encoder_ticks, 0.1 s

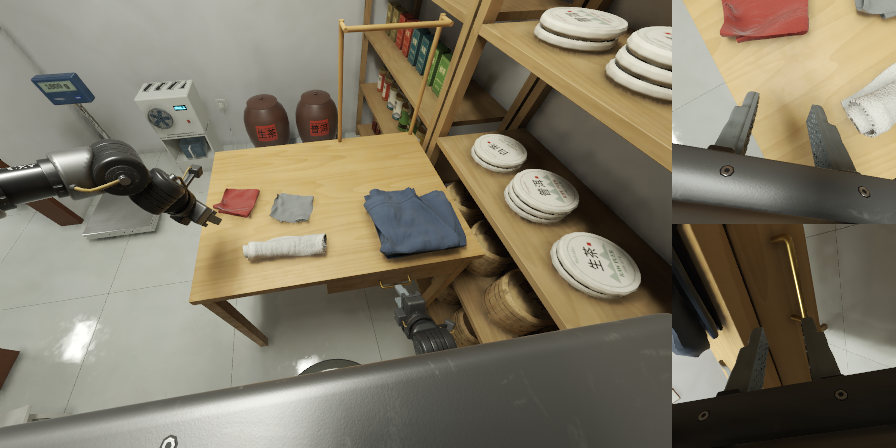R joints -32 14 -22 118 24 -32 93, 348 -236 784, 80 1 -61, -61 1 -80, 33. L joints 88 42 -108 99 -54 -21 103, 602 284 943, 40 -7 -91, -60 -77 -20, 46. Torso joints 818. Base. Head -9 54. Camera 122 -11 1504, 58 -9 -81, -15 -99 0
1688,2204,1799,3392,2317,1688,3111,33,3051,2526,821,3180,1432,1804,3219,46,818,0,0,2048,1951,2667

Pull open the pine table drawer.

1694,2219,1807,3341,2296,1722,3149,33,3051,2526,821,3180,1432,1804,3218,46,818,0,0,2048,1950,2666
